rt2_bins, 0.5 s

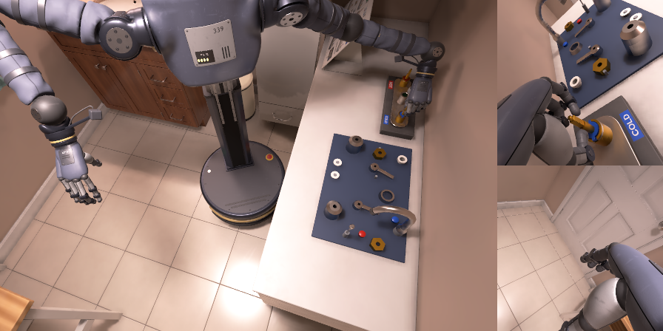R 351 -409 323, 0 0 -100, 100 0 0, 96, tips 15 -12 123, 21 106 124, 4 106 125, -13 107 122, -28 104 102. L 213 683 100, 8 -4 -100, -87 49 -9, 12, tips 17 -28 105, 18 -65 107, 7 -44 67, -10 -42 58, -22 -41 53. Base. Camera 800 -1 1011, -49 3 -87, 21 97 -8

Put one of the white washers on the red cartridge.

0 128 128 128 128 128 128 0 128 128 128 128 128 128 128 128 128 128 128 128 128 128 128 128 128 140 128 128 128 223 128 129 128 127 129 128 128 129 132 128 129 132 128 129 131 128 128 128
